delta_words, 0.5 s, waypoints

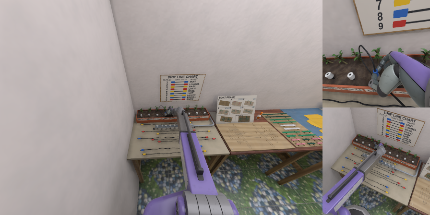R 41 795 840, -69 72 3, 16 11 98, 0, tips 21 35 105, 19 57 102, 7 32 70, -8 28 64, -17 31 56. Base. Camera 894, 0 64 77, 100 0 0

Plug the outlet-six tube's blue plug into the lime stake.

R left 2 up 2 tipaway 0t500499500i500501500m500500500r500500499l500500501 B500500500
